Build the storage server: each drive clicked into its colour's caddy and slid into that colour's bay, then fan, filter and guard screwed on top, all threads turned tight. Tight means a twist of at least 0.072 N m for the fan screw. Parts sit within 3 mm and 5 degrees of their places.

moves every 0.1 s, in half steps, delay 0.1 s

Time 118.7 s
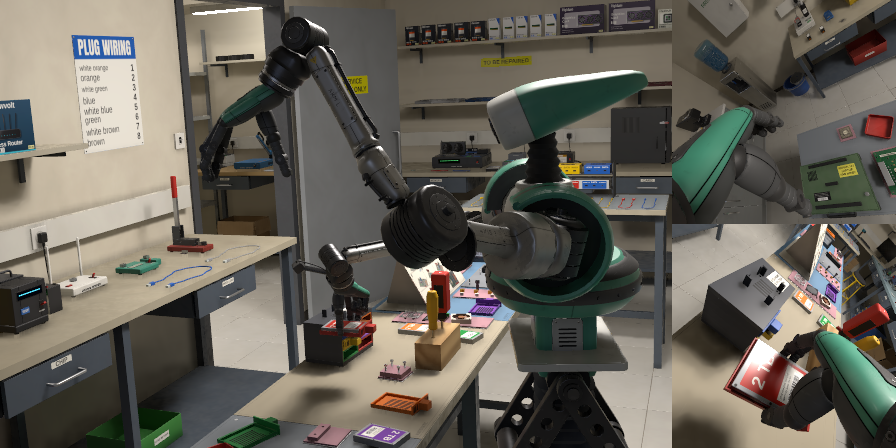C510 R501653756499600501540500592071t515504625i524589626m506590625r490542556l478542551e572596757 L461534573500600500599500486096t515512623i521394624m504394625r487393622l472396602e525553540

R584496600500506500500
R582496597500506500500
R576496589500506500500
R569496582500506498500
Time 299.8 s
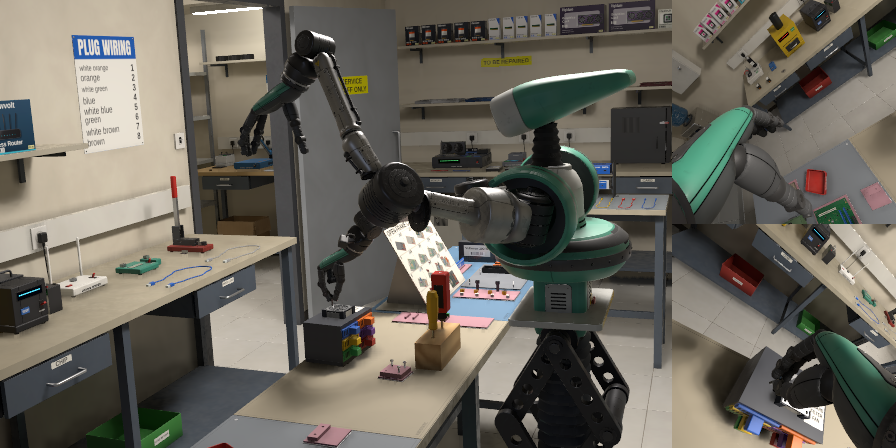C510 R489642782500600500412500548000t515541624i524555625m506558625r491540563l479539557e587586809 L466534669500600500592500461096t515512623i521394624m504394625r487393622l472396602e519553622

R514504518
R526506537
R531510544
R526512537
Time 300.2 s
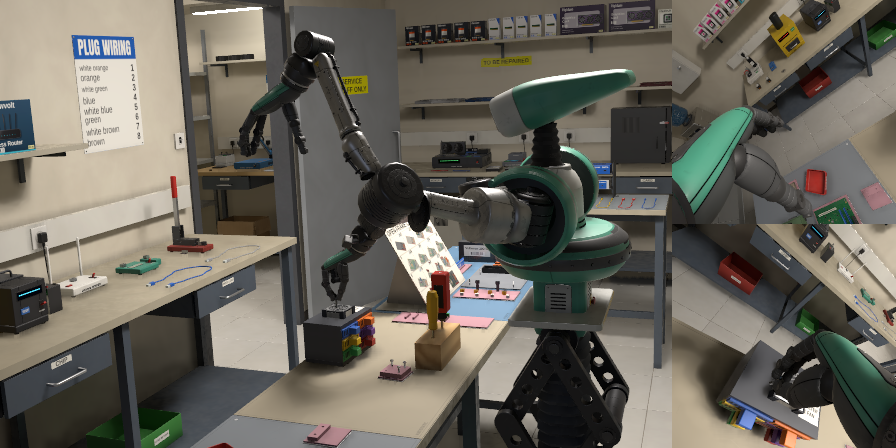C510 R493644788499600500413500549000t515541624i524555625m506558625r491540563l479539557e593586812 L465534669500600500592500461096t515512623i521394624m504394625r487393622l472396602e519553622

R517516524
R508518510
R501512502
hold
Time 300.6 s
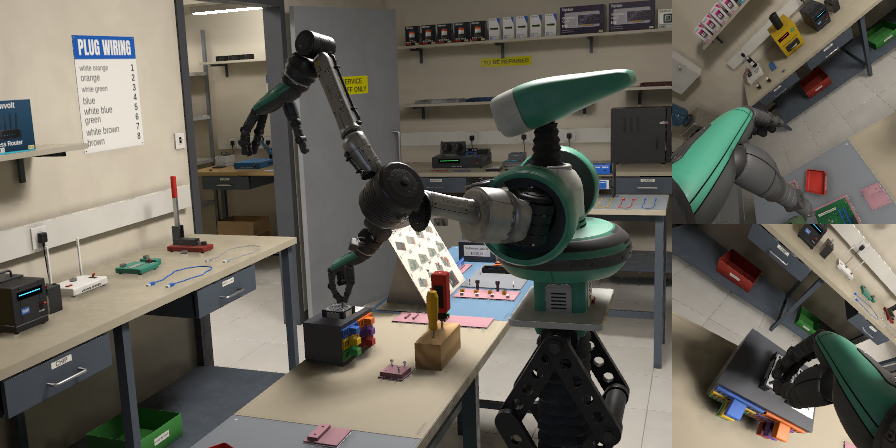C510 R495647791500600500412500548000t515541624i524555625m506558625r491540563l479539557e595587814 L465534669500600500592500461096t515512623i521394624m504394625r487393622l472396602e519553622

hold
hold
hold
R500500500
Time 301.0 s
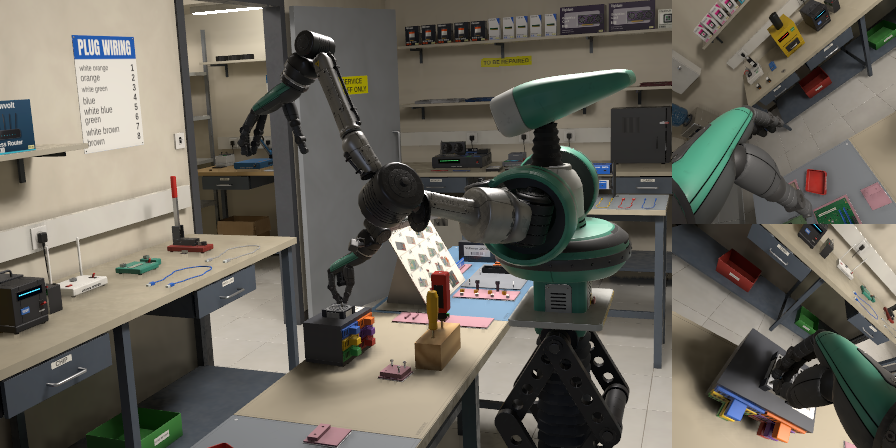C510 R495647792500600500413500548000t515541624i524555625m506558625r491540563l479539557e595587814 L466534669500600500592500461096t515512623i521394624m504394625r487393622l472396602e519553622

R500502502
R500502502500500498500
R500502502
R500502502
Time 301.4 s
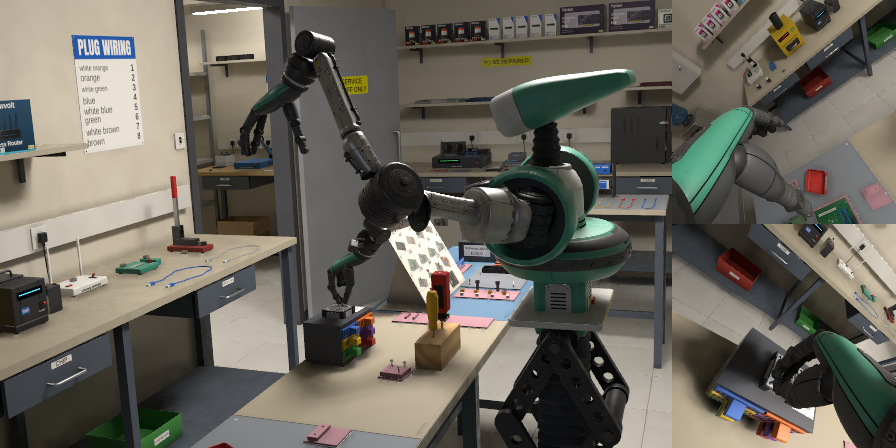C510 R495647792500600500413500548000t515541624i524555625m506558625r491540563l479539557e595587814 L465534669500600500592500461096t515512623i521394624m504394625r487393622l472396602e519553622

R500504502
R500504500
hold
R500504498
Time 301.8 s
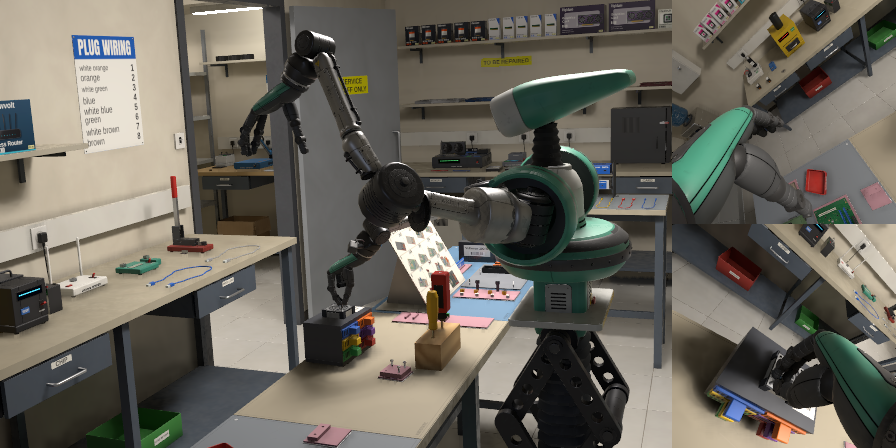C510 R495648792500600500413500548000t515541624i524555625m506558625r491540563l479539557e595588813 L465534669500600500592500461096t515512623i521394624m504394625r487393622l472396602e519553622

hold
R500504500
R500504500
R502506500
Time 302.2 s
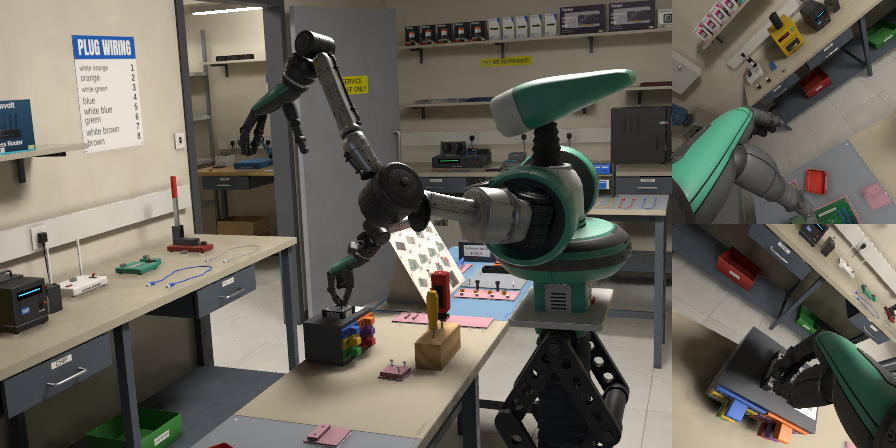C510 R495649792500600500413500548000t515541624i524555625m506558625r491540563l479539557e595588813 L465534669500600500592500461096t515512623i521394624m504394625r487393622l472396602e519553622

R502506500
R500506500
R500506500
R500506500
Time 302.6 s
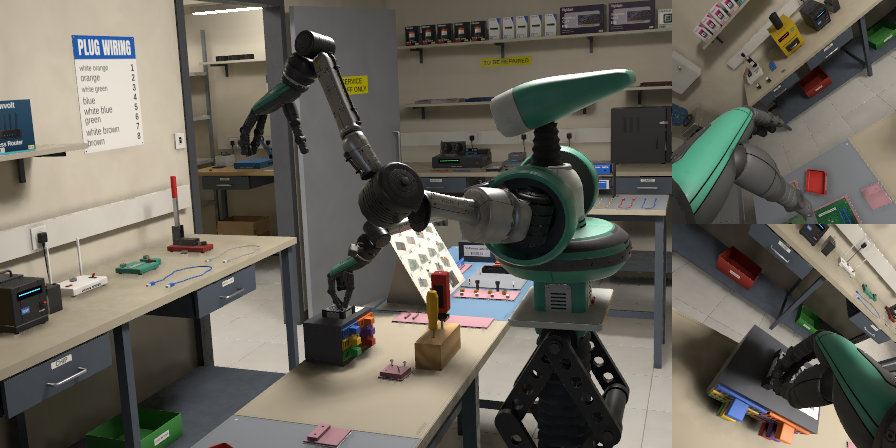C510 R495651792500600500413500548000t515541624i524555625m506558625r491540563l479539557e595589813 L465534669500600500592500461096t515512623i521394624m504394625r487393622l472396602e519553622

R500506500
R500504500
hold
hold
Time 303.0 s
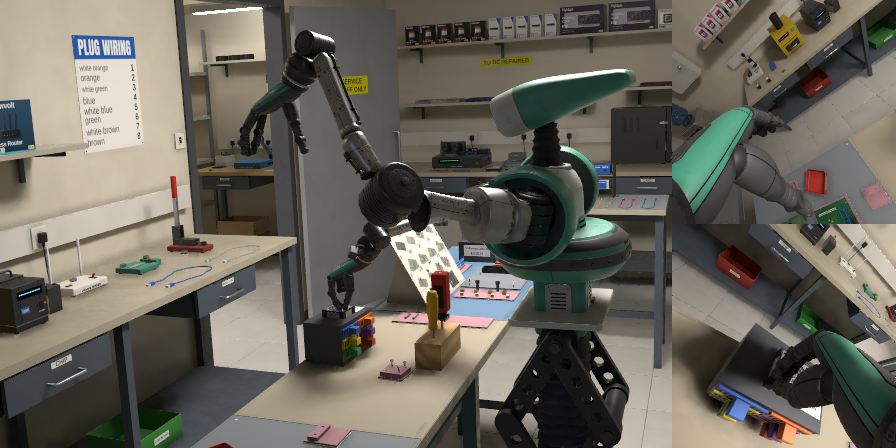C510 R495652792500600500413500548000t515541624i524555625m506558625r491540563l479539557e595589813 L465534669500600500592500461096t515512623i521394624m504394625r487393622l472396602e519553622

Rt500501500l500500499
Ri500499500m500499500l500500499
Rt500499500i500501500m500501500l500500501
Ri500502500m500502500l500500501
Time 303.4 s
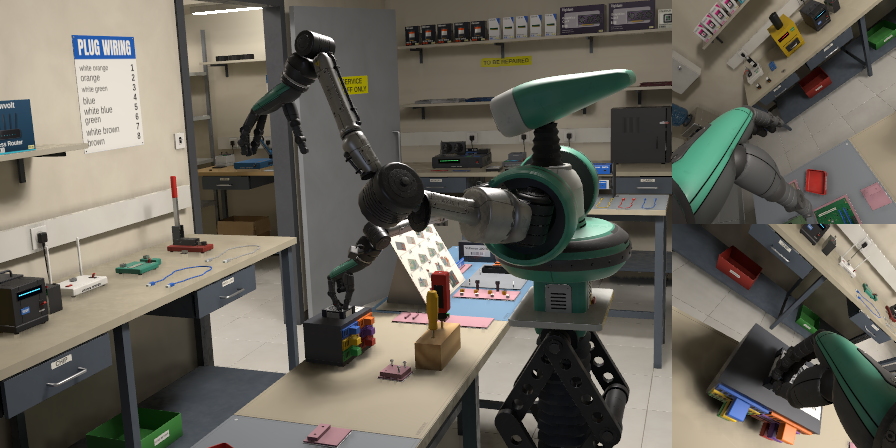C510 R495652792500600500413500548002t515540625i524555625m506558626r491540563l478539557e595589813 L465534669500600500592500461096t515512623i521394624m504394625r487393622l472396602e519553622

Rt500498500i500503500m500502500
Rt500497500i500503500m500503500
Rt500493500i500506500m500506500r500500501
Rt500493500m500505500r500500502l500500501
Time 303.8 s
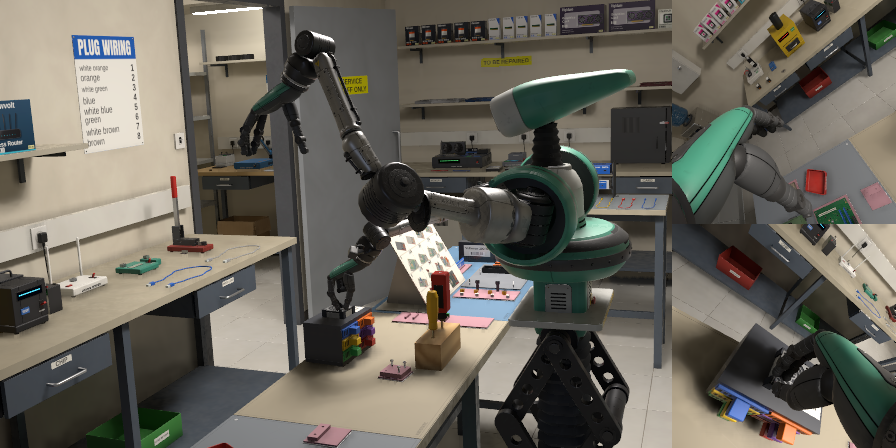C510 R495652792500600500413500548009t515537625i524559625m506562626r491540563l478539558e595589813 L465534669500600500592500461096t515512623i521394624m504394625r487393622l472396602e519553622

Rm500501500
Rt500497500r500500502l501500501
R500496500l501500501
R500480498
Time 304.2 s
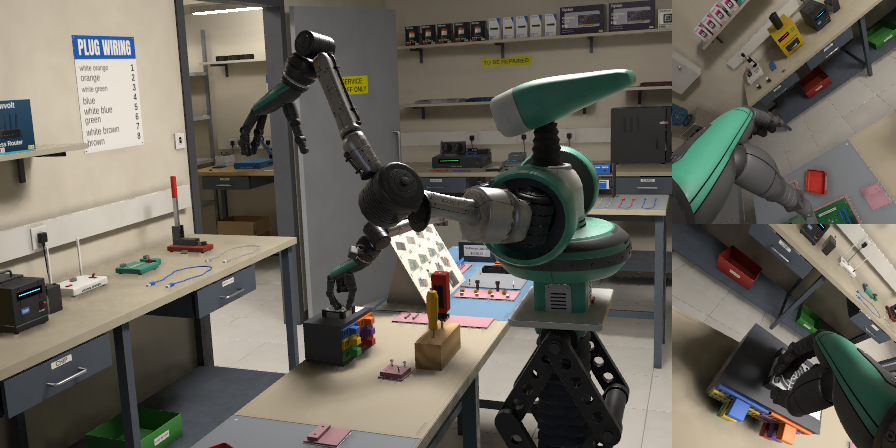C510 R495651792500600500413500548017t515531624i524562625m506563626r491540565l479539559e595589813 L465534669500600500592500461096t515512623i521394624m504394625r487393622l472396602e519553622

R503462497500496500500e504480507
R511446486500486500500e513472513
R525442471500478500500
R549460441500470500500
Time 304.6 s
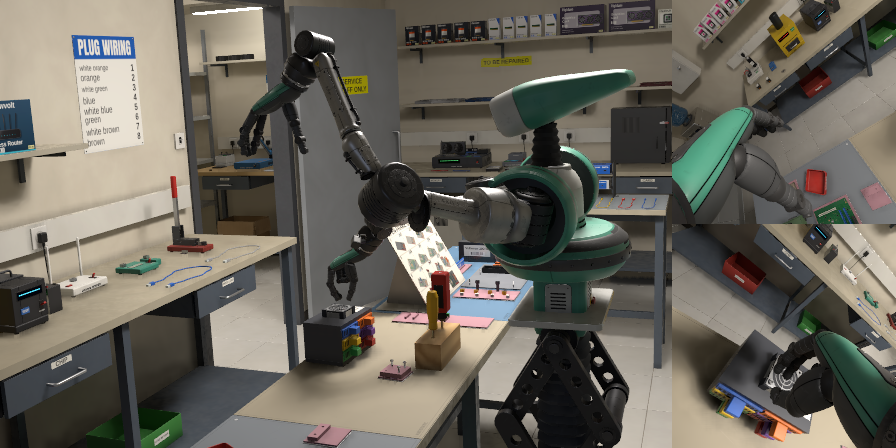C510 R497642789500600500409500540017t515531624i524562625m506563626r491540566l479539559e597584815 L465534669500600500592500461096t515512623i521394624m504394625r487393622l472396602e519553622

R571484416500464500500
R582502402500462500500
R580514402500460498500e532500512
R572544410499458498500e525510506
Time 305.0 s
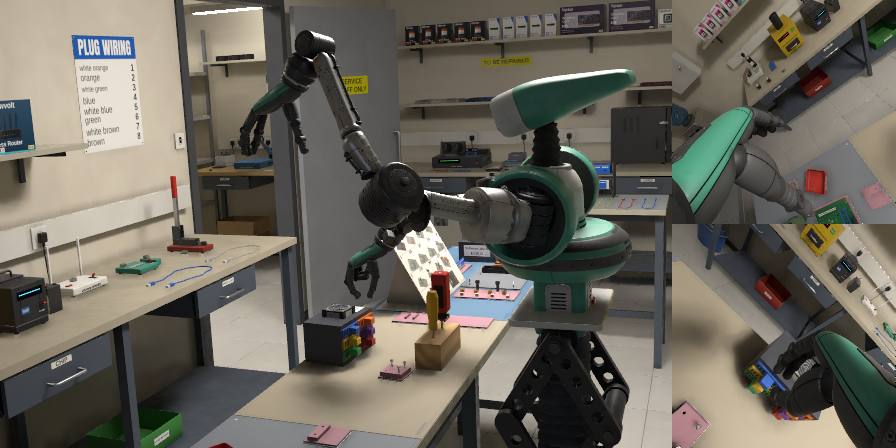C510 R513641770500600501401499515017t515531624i524562625m506563626r491540566l479539559e606584819 L466534669500600500592500461096t515512623i521394624m504394625r487393622l472396602e519553622

R561574424499460498500e520522503
R551592440499462498500
R539592454500466500500
R531582464500472500500
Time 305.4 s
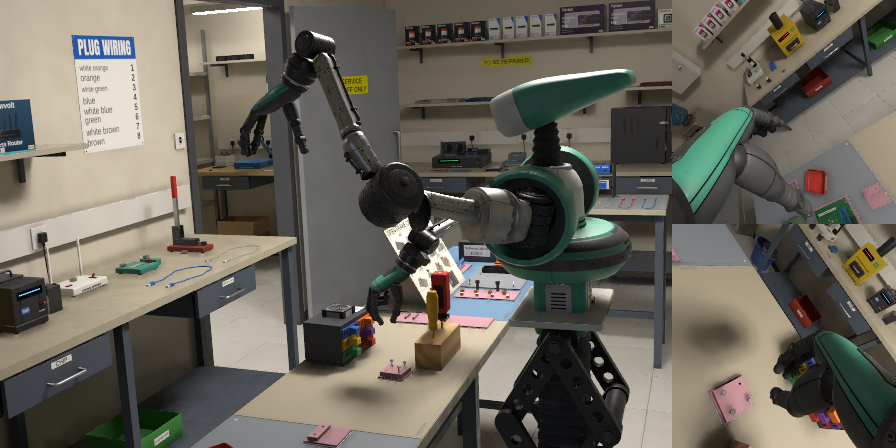C510 R524657757500600501401500487017t515531624i524562625m506563626r491540566l479539559e609590818 L465534669500600500592500461096t515512623i521394624m504394625r487393622l472396602e519553622

R523568471500478500500
R517552479498484500500
R514540485498488500500
R508522494500494500500
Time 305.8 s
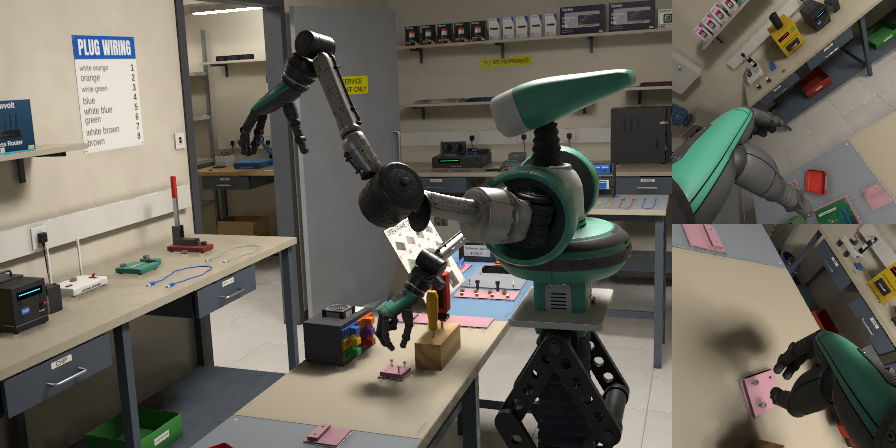C510 R528669752500600500403500474017t515531624i524562625m506563626r491540566l479539559e609595817 L465534669500600500592500461096t515512623i521394624m504394625r487393622l472396602e519553622

hold
R500500500
hold
R500502498
R499518494500498500500
R500536490e490514491
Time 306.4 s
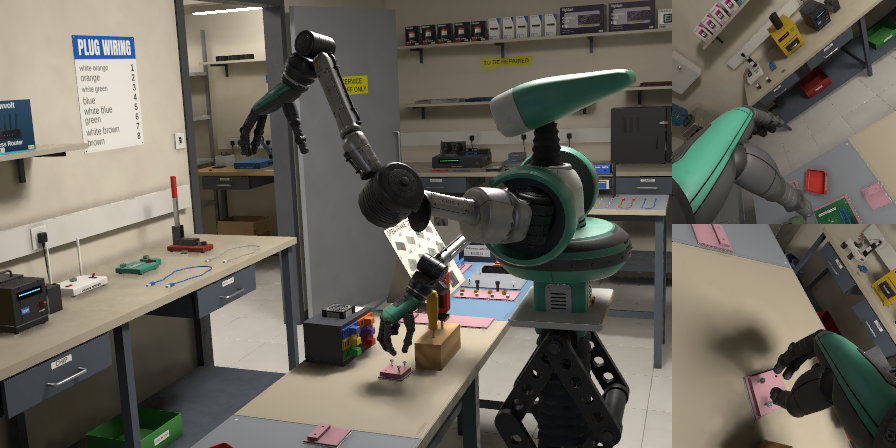C510 R528671752500600500404500473017t515531624i524562625m506563626r491540566l479539559e608596816 L466534669500600500592500461096t515512623i521394624m504394625r487393622l472396602e519553622

R500544492e492516492
R499540494e492518490
R501532496
R502524499
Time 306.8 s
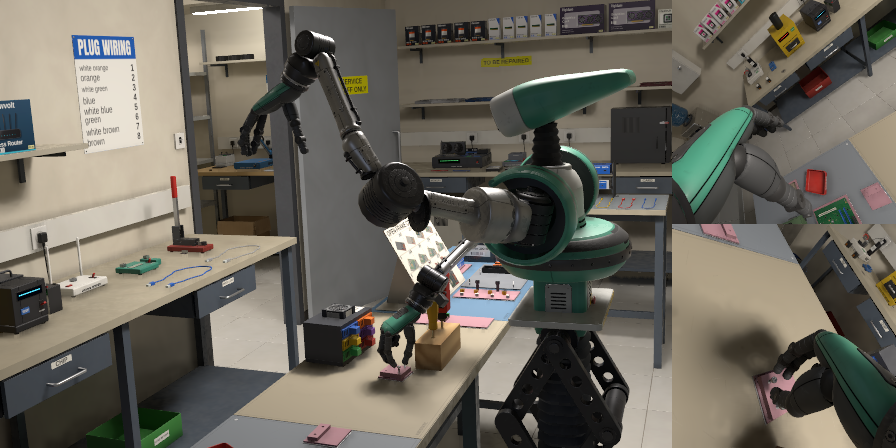C510 R528680750500600500404500473017t515531624i524562625m506563626r491540566l479539559e606600814 L465534669500600500592500461096t515512623i521394624m504394625r487393622l472396602e519553622

R502512500
R500504500
Ri500501500
hold
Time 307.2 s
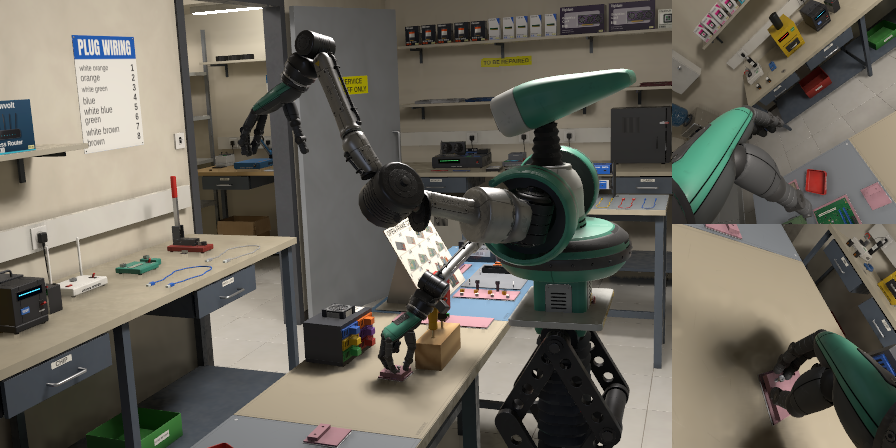C510 R528682750500600500404500473017t515531624i524562625m506562625r491540566l479539559e606601814 L466534669500600500592500461096t515512623i521394624m504394625r487393622l472396602e519553622

R500500500
R500480500t501500500
R500460500m500501500
R500446500
R500444500
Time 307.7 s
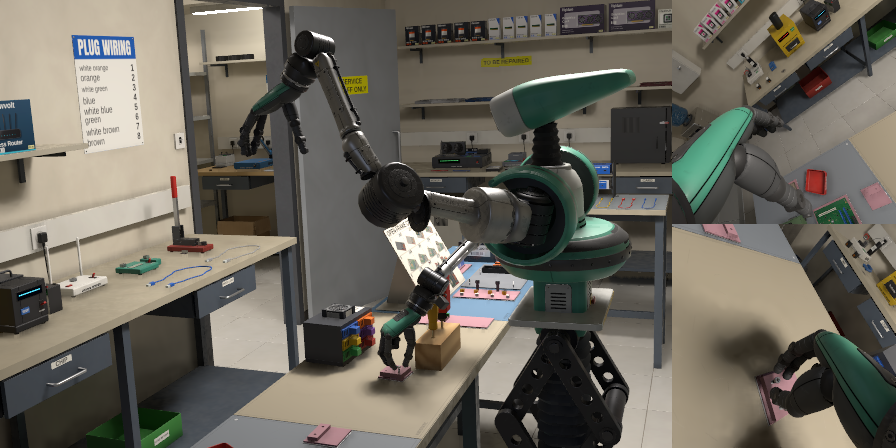C510 R528676750500600500404500473017t515531624i524563625m506563625r491540566l479539559e607598815 L465534669500600500592500461096t515512623i521394624m504394625r487393622l472396602e519553622

R500450500
R500462500
R500480500
hold
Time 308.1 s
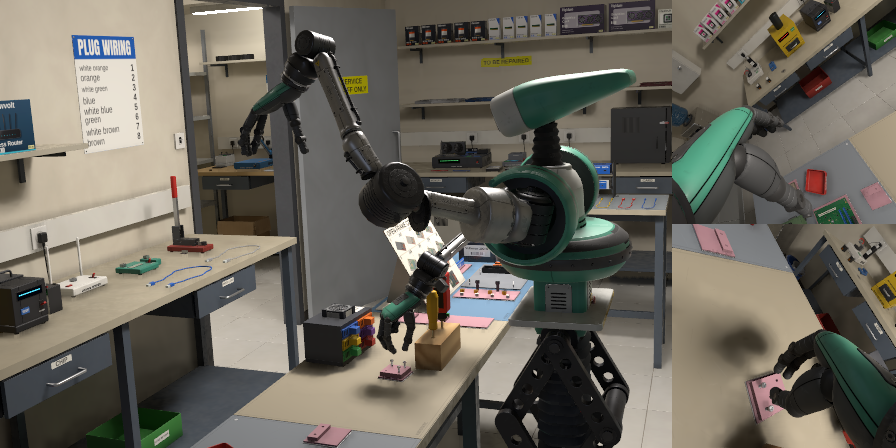C510 R528667750500600500404500473018t515531624i524563625m506563625r491540566l479539559e608595817 L466534669500600500592500461096t515512623i521394624m504394625r487393622l472396602e519553622

hold
hold
R499508506
R497518512
R499520512m500499500e503498503
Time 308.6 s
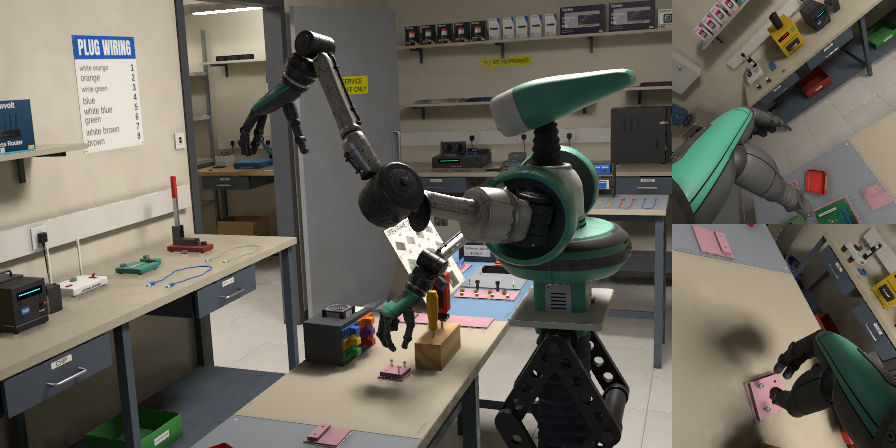C510 R528668751500600500404500473018t515531624i524563625m506563625r491540566l479539559e608595817 L466534669500600500592500461096t515512623i521394624m504394625r487393622l472396602e519553622

R498516510
R499508506
hold
hold
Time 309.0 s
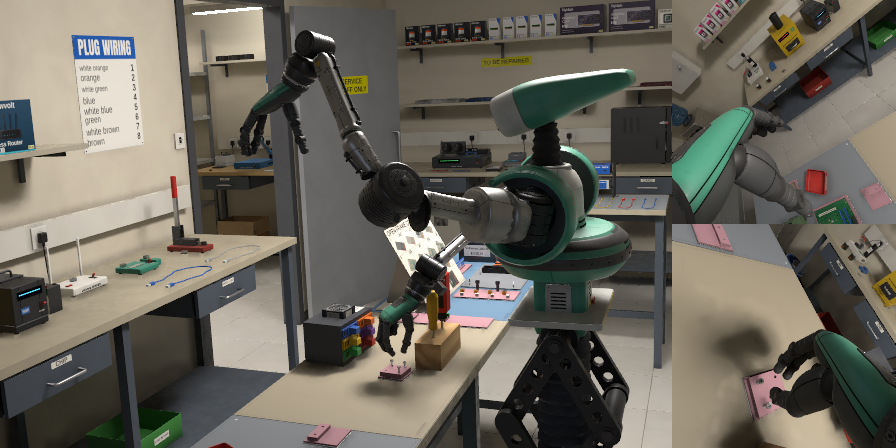C510 R528671752500600500404500473017t515531624i524563625m506562625r491540566l479539559e608595817 L465534669500600500592500461096t515512623i521394624m504394625r487393622l472396602e519553622

hold
R501518494
R503534488
R503542488498500500500
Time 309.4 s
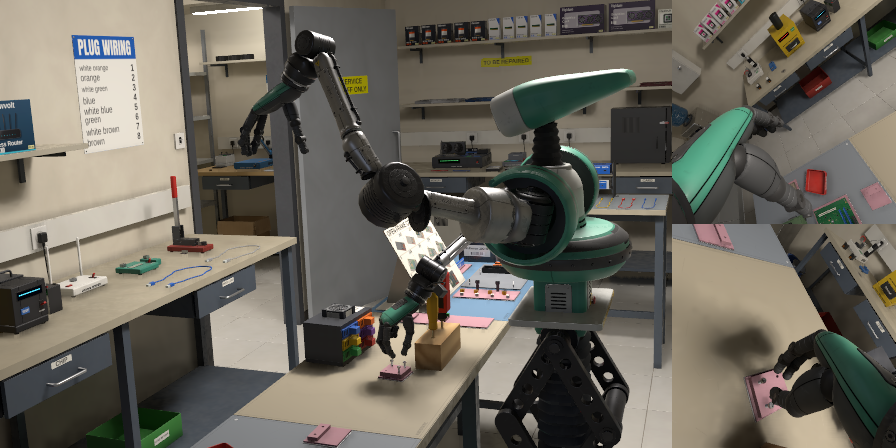C510 R528674751500600500404500473017t515531624i524563625m506562625r491540566l479539559e607597816 L466534669500600500592500461096t515512623i521394624m504394625r487393622l472396602e519553622

R502538492
R501532494
R502522499
R502512499
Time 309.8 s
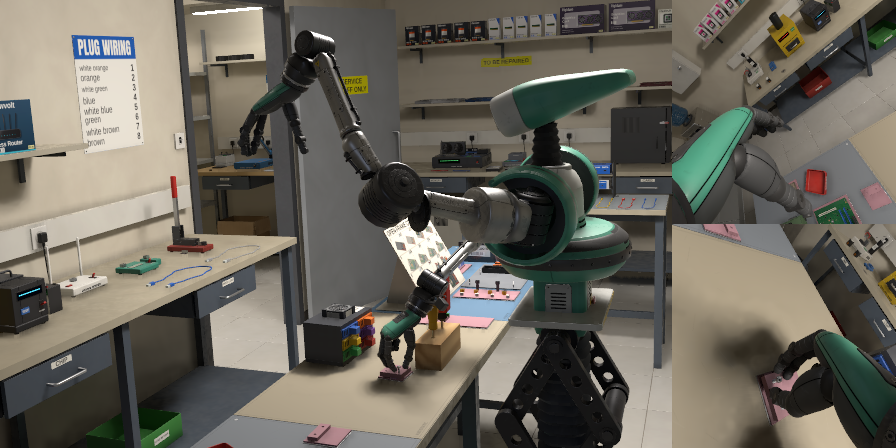C510 R528681750500600500404500473017t515531624i524563625m506562625r491540566l479539559e607601814 L465534669500600500592500461096t515512623i521394624m504394625r487393622l472396602e519553622

hold
Rm500501500
hold
R500498500t499500500
R500480500
R500458500
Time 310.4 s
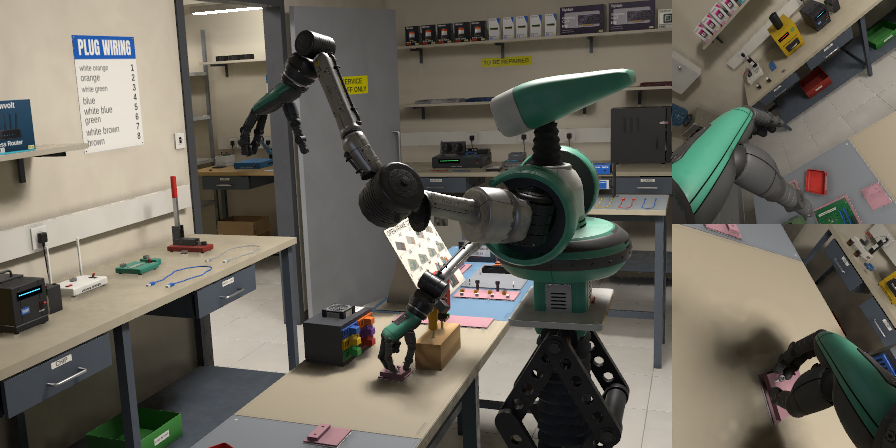C510 R528681750500600500404500473017t515531624i524563625m506563625r491540566l479539559e607600814 L465534669500600500592500461096t515512623i521394624m504394625r487393622l472396602e519553622

R500444500t501500500e501470513
R500444500t501500500
R500452500
R500464500
